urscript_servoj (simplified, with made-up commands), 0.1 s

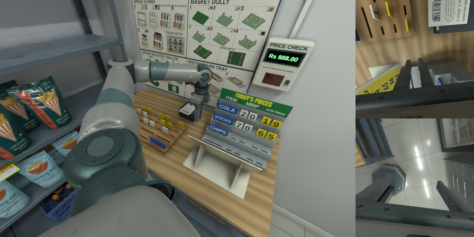R joints -15 130 20 119 -55 73 -145, 457 -390 351, 0 0 -100, 0 -100 0, 128. L joints 90 76 -94 106 -91 85 144, 515 510 134, 1 0 -100, 91 41 0, 21. Torso joints 767. Base. Head 57 41. Camera 100 72 641, 41 64 -65, 84 -54 0
right: servoj([-0.2536, 2.2692, 0.3415, 2.0703, -0.9551, 1.2770, -2.5230])
right: rq_move(0)
left: servoj([1.5692, 1.3325, -1.6461, 1.8506, -1.5950, 1.4892, 2.5141])
left: rq_move(213)
set_torso([0.767])
set_base([0.000, 0.000, 0.0000])
set_head([1.0004, 0.7083])

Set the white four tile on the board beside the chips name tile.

right: servoj([-0.2544, 2.2701, 0.3417, 2.0700, -0.9555, 1.2768, -2.5227])
left: servoj([1.5425, 1.4795, -1.6465, 1.8873, -1.6080, 1.4741, 2.4053])
left: rq_move(207)
set_base([0.000, 0.000, -0.0003])
